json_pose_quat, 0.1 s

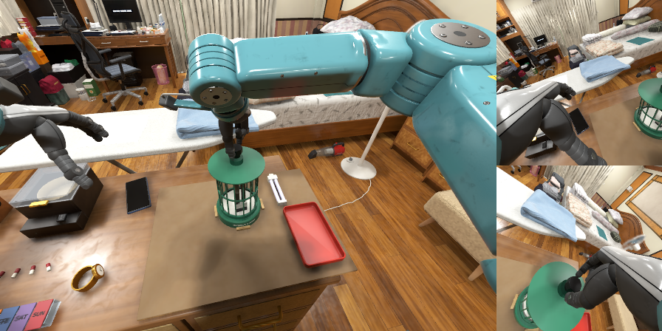R 528 -112 254, 0 0 -100, 82 -57 0, 23, tips 15 21 124, 16 73 126, 6 44 74. L 506 152 303, 2 -39 -92, -100 -5 0, 96, tips 15 25 116, 21 -118 116, 4 -119 118. Base. Head -17 42. Camera 154 -25 535, 71 -22 -67, -30 -95 0
{"right": {"position": [0.528, -0.112, 0.254], "rotation": [0.002, -0.885, -0.466, -0.002], "gripper": 0.023, "thumb": [0.015, 0.021, 0.124], "index": [0.016, 0.073, 0.126], "middle": [0.006, 0.044, 0.074]}, "left": {"position": [0.506, 0.152, 0.303], "rotation": [0.138, 0.709, -0.677, 0.143], "gripper": 0.096, "thumb": [0.015, 0.025, 0.116], "index": [0.021, -0.118, 0.116], "middle": [0.004, -0.119, 0.118]}, "base": [0.000, 0.000, 0.000], "head": [-0.304, 0.729]}

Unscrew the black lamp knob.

{"right": {"position": [0.527, -0.112, 0.254], "rotation": [-0.001, -0.974, -0.229, 0.002], "thumb": [0.015, 0.020, 0.124], "middle": [0.007, 0.044, 0.075]}, "left": {"position": [0.506, 0.153, 0.303], "rotation": [0.139, 0.709, -0.677, 0.143], "thumb": [0.015, 0.025, 0.115], "index": [0.021, -0.119, 0.116]}, "head": [-0.303, 0.729]}
